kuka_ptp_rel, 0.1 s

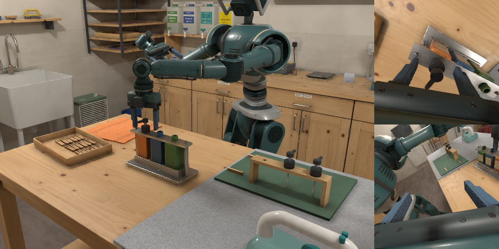R joints 51 32 -31 101 -58 87 -37, 393 -53 316, -36 88 -32, 93 31 -22, 110. L joints 85 34 -81 54 -97 92 -113, 607 300 149, 0 0 -100, -73 68 0, 74. Torso joints 480. Base. Camera 883 1449 565, -33 -88 -33, -93 36 -1

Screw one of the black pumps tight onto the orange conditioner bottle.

L: PTP_REL {A1 -0.07, A2 -0.34, A3 0.26, A4 -0.55, A5 -0.16, A6 0.37, A7 11.17}
